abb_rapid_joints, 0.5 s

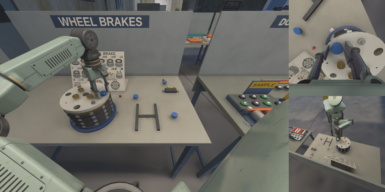R joints -39 113 76 93 66 102 103, 705 -109 178, 0 0 -100, -29 96 0, 46. Torso joints 619. Base. Head -34 40. Camera 227 -48 508, 63 -43 -64, -56 -83 0
MoveAbsJ [-38.8,112.9,75.6,93.4,65.5,101.6,103.2], vmax, fine, tool0;
g_MoveTo 45.6;
Set_torso [619.3];
Set_base [0.0,0.0,0.0];
Set_head [-34.3,40.0];

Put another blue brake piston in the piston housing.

MoveAbsJ [-37.9,114.4,74.4,91.7,64.2,103.2,103.1], vmax, fine, tool0;
g_MoveTo 56.4;
Set_base [0.0,0.2,0.0];
